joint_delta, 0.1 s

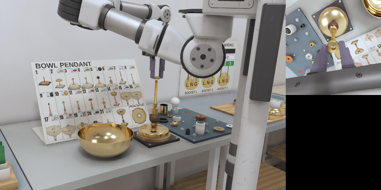R joints -8 107 80 128 70 88 112, 427 -311 246, 0 1 -100, 80 60 1, 24. Torso joints 651. Base. Camera 179 738 425, 27 -93 -23, -96 -28 4

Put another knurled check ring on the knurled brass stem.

R501498505502506497499477
